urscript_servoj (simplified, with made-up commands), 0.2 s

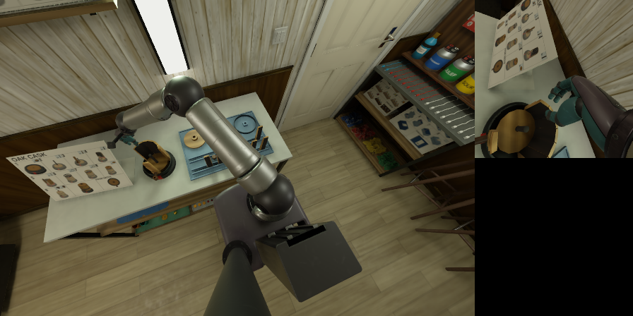R joints -28 64 25 64 -39 21 17, 575 486 225, 0 0 -100, 67 74 0, 24, tips 15 28 125, 24 66 126, 6 66 126, -10 40 66, -21 39 60. Torso joints 875. Base. Camera 0 136 918, 41 -15 -90, -35 -94 0
servoj([-0.4846, 1.1201, 0.4437, 1.1156, -0.6875, 0.3623, 0.2925])
rq_move(192)
set_thumb([0.015, 0.028, 0.125])
set_index([0.024, 0.066, 0.126])
set_middle([0.006, 0.066, 0.126])
set_ring([-0.010, 0.040, 0.066])
set_little([-0.021, 0.039, 0.060])
set_torso([0.875])
set_base([0.000, 0.000, 0.0000])

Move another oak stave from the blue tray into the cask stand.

servoj([-0.1957, 1.1508, 0.7812, 1.2507, -0.6914, 0.4219, -0.1731])
set_index([0.024, 0.067, 0.126])
